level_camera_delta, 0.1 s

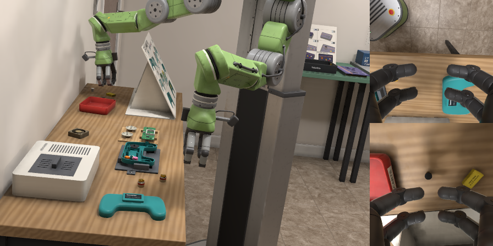R -258 517 2038, 19 98 -1, 9 0 100, 16, tips 18 -16 130, 18 16 131, -18 16 131, -18 -16 130. L 73 475 1198, -7 100 0, 2 0 -100, 38, tips 18 27 131, 18 -27 130, -18 -27 130, -18 27 130. Base. Camera 1380, 3 30 95, 99 -11 0

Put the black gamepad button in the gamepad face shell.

R501502498500500498499t500500500i500499500m500500500r500499500 L500500500500500500501t500500500i500500500m500500500r500500500 B500500500
